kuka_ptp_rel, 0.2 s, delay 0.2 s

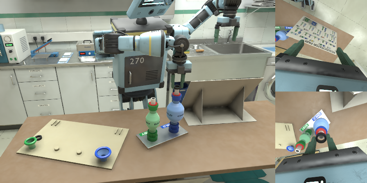R joints 115 3 -95 73 105 -90 83, 476 36 286, 0 0 -100, 23 97 0, 34. L joints 8 129 22 105 133 -95 25, 340 391 461, 0 0 -100, 0 100 0, 110. Torso joints 504. Base. Camera 1298 -424 700, -86 27 -43, 30 95 -1

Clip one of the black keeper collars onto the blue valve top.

R: PTP_REL {A1 -0.30, A2 0.00, A3 -0.13, A4 0.16, A5 -0.24, A6 0.26, A7 0.12}
R: GRIP(24.0)
